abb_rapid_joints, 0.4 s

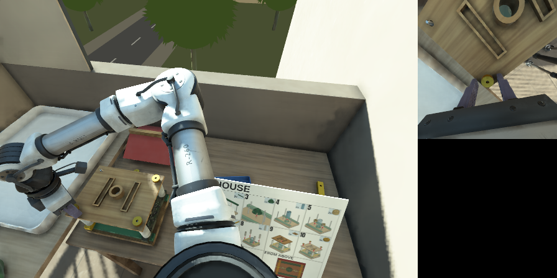R joints -10 104 -102 110 -80 74 152, 452 423 171, 0 0 -100, -57 -82 0, 42. Torso joints 666. Base. Camera 250 7 718, 68 6 -73, 9 -100 0
MoveAbsJ [-10.4,104.1,-102.2,109.6,-80.4,73.9,151.6], vmax, fine, tool0;
g_MoveTo 42.3;
Set_torso [666.3];
Set_base [0.0,0.0,0.0];

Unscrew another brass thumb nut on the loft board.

g_MoveTo 13.3;
Set_base [0.1,0.0,0.0];
